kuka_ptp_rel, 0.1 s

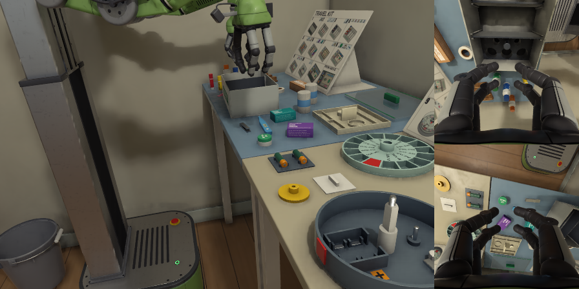R joints 22 -28 87 53 121 147 -4, 434 -340 997, 0 0 -100, -22 97 0, 24, tips 18 -20 147, 18 20 147, -18 20 147, -18 -19 146. L joints -19 -11 76 39 41 -133 62, 499 88 951, 1 14 -99, -100 8 0, 27, tips 19 21 146, 18 -21 147, -18 -22 147, -18 22 147. Torso joints 785. Base. Camera 246 -1069 1147, 10 91 -41, 98 -16 -11

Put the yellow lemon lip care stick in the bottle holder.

R: PTP_REL {A1 -0.03, A2 -0.16, A3 0.11, A4 0.10, A5 -0.04, A6 0.04, A7 0.00}
R: GRIP(24.6)
L: PTP_REL {A1 1.88, A2 -3.24, A3 0.74, A4 3.11, A5 0.65, A6 0.46, A7 -4.97}
L: GRIP(27.9)
L: SET_thumb({thumb_x 0.0, thumb_y 1.3, thumb_z 1.0})
L: SET_index({index_x 0.0, index_y -0.9, index_z 0.0})
L: SET_middle({middle_x 0.0, middle_y -1.1, middle_z 0.0})
